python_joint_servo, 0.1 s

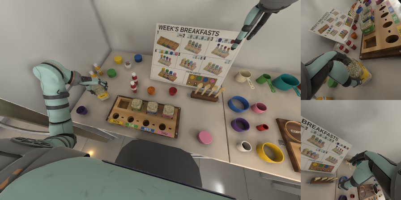R joints 134 65 -97 112 -127 113 -112, 488 -168 1145, -1 0 -100, 81 -58 0, 63, tips 12 1 105, 18 77 106, 3 77 105. L joints 11 31 32 121 119 -138 14, 378 366 882, 0 -1 -100, -66 75 0, 48, tips 13 -9 104, 17 -70 105, 3 -70 105. Torso joints 219. Base. Head 13 52. Camera 144 18 1324, 47 14 -87, 22 -97 -3
right.servo_j([2.341, 1.130, -1.698, 1.948, -2.215, 1.971, -1.963])
right.gripper.move(0.063)
right.move_thumb(0.012, 0.001, 0.105)
right.move_index(0.018, 0.077, 0.106)
right.move_middle(0.003, 0.077, 0.105)
left.servo_j([0.195, 0.534, 0.551, 2.106, 2.081, -2.407, 0.237])
left.gripper.move(0.048)
left.move_thumb(0.013, -0.009, 0.104)
left.move_index(0.017, -0.070, 0.105)
left.move_middle(0.003, -0.070, 0.105)
torso.move(0.219)
base.move(0.000, 0.000, 0.000)
head.move(0.227, 0.911)

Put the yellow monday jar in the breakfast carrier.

right.servo_j([2.339, 1.132, -1.698, 1.950, -2.215, 1.970, -1.961])
left.servo_j([0.208, 0.658, 0.471, 2.183, 2.271, -2.403, 0.308])
left.gripper.move(0.033)
left.move_thumb(0.015, -0.044, 0.094)
left.move_index(0.017, -0.047, 0.100)
left.move_middle(0.004, -0.056, 0.102)
